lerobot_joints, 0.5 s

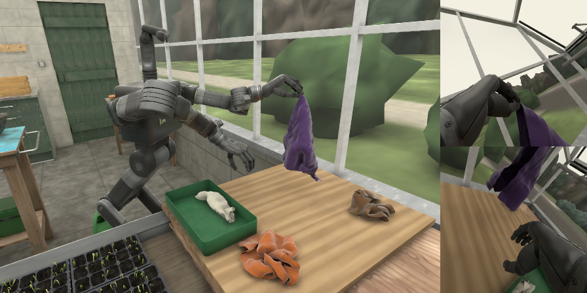R joints 112 30 -126 126 -145 67 -64, 461 -83 921, 19 7 -98, 98 2 20, 50, tips 15 14 124, 21 79 125, 4 80 125, -13 79 122, -28 82 109. L joints 80 9 -68 89 -25 -85 74, 653 13 1203, 89 18 -42, -40 -13 -91, 0, tips 15 -41 125, 22 -53 126, 4 -52 125, -13 -47 122, -28 -49 109. Torso joints 281. Base. Camera 743 -998 1379, -35 86 -36, 93 37 -4
{"right_j1.pos": 112.0, "right_j2.pos": 30.3, "right_j3.pos": -125.8, "right_j4.pos": 126.1, "right_j5.pos": -145.3, "right_j6.pos": 67.5, "right_j7.pos": -63.8, "right_grip.pos": 52, "right_thumb_x.pos": 14.7, "right_thumb_y.pos": 14.2, "right_thumb_z.pos": 124.2, "right_index_x.pos": 21.2, "right_index_y.pos": 79.3, "right_index_z.pos": 125.2, "right_middle_x.pos": 4.0, "right_middle_y.pos": 79.6, "right_middle_z.pos": 125.2, "right_ring_x.pos": -12.5, "right_ring_y.pos": 79.4, "right_ring_z.pos": 121.8, "right_little_x.pos": -27.7, "right_little_y.pos": 81.5, "right_little_z.pos": 109.5, "left_j1.pos": 80.3, "left_j2.pos": 8.7, "left_j3.pos": -68.3, "left_j4.pos": 89.4, "left_j5.pos": -24.7, "left_j6.pos": -85.3, "left_j7.pos": 73.7, "left_grip.pos": 0, "left_thumb_x.pos": 15.1, "left_thumb_y.pos": -40.5, "left_thumb_z.pos": 125.0, "left_index_x.pos": 21.9, "left_index_y.pos": -52.6, "left_index_z.pos": 126.0, "left_middle_x.pos": 4.5, "left_middle_y.pos": -51.6, "left_middle_z.pos": 125.5, "left_ring_x.pos": -12.7, "left_ring_y.pos": -47.1, "left_ring_z.pos": 121.6, "left_little_x.pos": -27.9, "left_little_y.pos": -49.0, "left_little_z.pos": 109.3, "t1.pos": 280.8, "forward.pos": 0.0, "left.pos": 0.0, "turn_left.pos": 0.0}

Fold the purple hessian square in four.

{"right_j1.pos": 106.1, "right_j2.pos": 30.5, "right_j3.pos": -122.6, "right_j4.pos": 128.3, "right_j5.pos": -151.8, "right_j6.pos": 77.4, "right_j7.pos": -48.6, "right_grip.pos": 52, "right_thumb_x.pos": 14.7, "right_thumb_y.pos": 14.2, "right_thumb_z.pos": 124.2, "right_index_x.pos": 21.1, "right_index_y.pos": 79.3, "right_index_z.pos": 125.1, "right_middle_x.pos": 4.0, "right_middle_y.pos": 79.7, "right_middle_z.pos": 125.1, "right_ring_x.pos": -12.5, "right_ring_y.pos": 79.5, "right_ring_z.pos": 121.8, "right_little_x.pos": -26.8, "right_little_y.pos": 80.9, "right_little_z.pos": 109.3, "left_j1.pos": 79.5, "left_j2.pos": 6.8, "left_j3.pos": -63.2, "left_j4.pos": 90.0, "left_j5.pos": -20.2, "left_j6.pos": -90.7, "left_j7.pos": 73.6, "left_grip.pos": 0, "left_thumb_x.pos": 15.9, "left_thumb_y.pos": -52.6, "left_thumb_z.pos": 120.8, "left_index_x.pos": 20.7, "left_index_y.pos": -44.3, "left_index_z.pos": 122.9, "left_middle_x.pos": 4.7, "left_middle_y.pos": -48.0, "left_middle_z.pos": 123.8, "left_ring_x.pos": -12.0, "left_ring_y.pos": -46.5, "left_ring_z.pos": 121.7, "left_little_x.pos": -27.6, "left_little_y.pos": -49.4, "left_little_z.pos": 109.2, "t1.pos": 280.8, "forward.pos": -0.1, "left.pos": -0.1, "turn_left.pos": 0.0}
